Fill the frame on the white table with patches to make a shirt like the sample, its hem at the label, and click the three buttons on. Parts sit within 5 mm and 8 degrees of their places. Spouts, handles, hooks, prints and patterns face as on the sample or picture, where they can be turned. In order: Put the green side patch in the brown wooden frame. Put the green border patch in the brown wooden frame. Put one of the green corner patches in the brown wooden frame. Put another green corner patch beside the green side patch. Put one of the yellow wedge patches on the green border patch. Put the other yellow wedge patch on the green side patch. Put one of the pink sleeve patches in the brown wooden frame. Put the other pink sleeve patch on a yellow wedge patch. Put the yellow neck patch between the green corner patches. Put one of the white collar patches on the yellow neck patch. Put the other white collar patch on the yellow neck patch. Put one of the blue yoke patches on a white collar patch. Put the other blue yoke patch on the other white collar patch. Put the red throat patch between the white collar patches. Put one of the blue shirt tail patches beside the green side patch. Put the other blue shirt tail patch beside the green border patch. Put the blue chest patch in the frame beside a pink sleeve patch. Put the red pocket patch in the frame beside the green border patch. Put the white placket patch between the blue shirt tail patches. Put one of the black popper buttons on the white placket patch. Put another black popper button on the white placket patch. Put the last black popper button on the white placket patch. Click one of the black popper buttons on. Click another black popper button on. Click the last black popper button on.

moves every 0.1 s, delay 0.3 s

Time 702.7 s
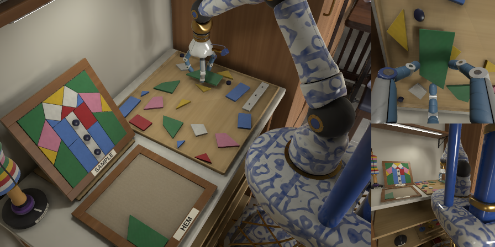C547 R513696499500600501418500443063t500462647i537521647m468518646e561589446

R488499439i493492498
R489499439500500499500i493493498
R489500439500500499500t500508498i491492497m501500499
R488500439500501499500i491491497m501499499
R488499440i491491498m501499500
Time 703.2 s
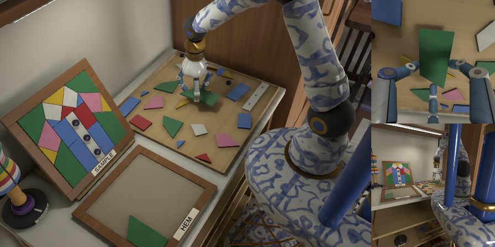C547 R507695465501600502417502445063t500461647i538521647m468519646e559579428

R488499440500500499500i492491498
R488500440
R488500439500501500500
R489500440500501500500
R489500440500500499500
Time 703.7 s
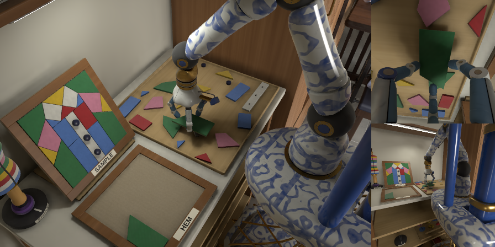C547 R501694431503600503416504445063t500462646i537521647m468519646e557576414

R488500442500500499500
R489502446
R491505454500501500500
R493508463
R496511476
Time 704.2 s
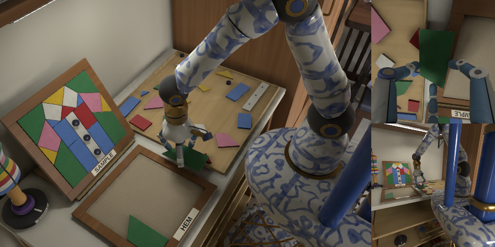C547 R495695398504600505416506446063t500462646i537521647m468518646e551577403

R498511487
R498506494
hold
hold
R501500501
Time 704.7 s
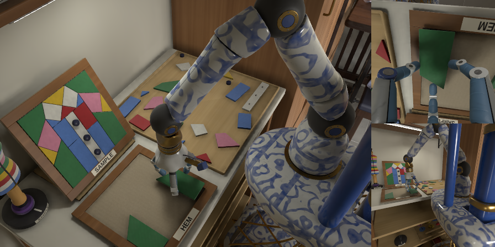C547 R492700383504600505415506447063t500462646i537521647m468518646e545580398

R501501501
R501504501500501500500
R501507501500503501500
R500507501
R500505501
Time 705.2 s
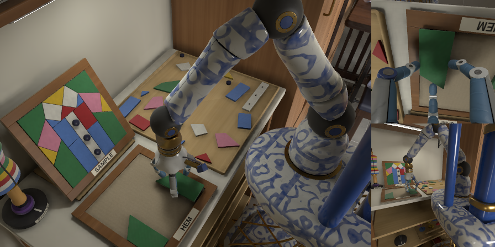C547 R492700383504600505415506447063t500462646i537521647m468518646e545581398

hold
hold
hold
Rt500503499i496495499
Rt500499500i499500500m500501500
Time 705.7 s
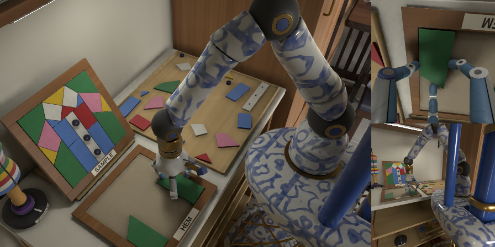C547 R492703384503600504414505449063t500461646i538521647m468518646e544581398

Ri501500500m499501500
Rt500499500i501501500m498501500
Rt500498500i502501500m497501500
Rt500497500i503501500m497502500
Rt500494500i504502500m494504500
Ri502501500m494503500
Ri500501500
Rt500499500i498499500
R502500500m499501500
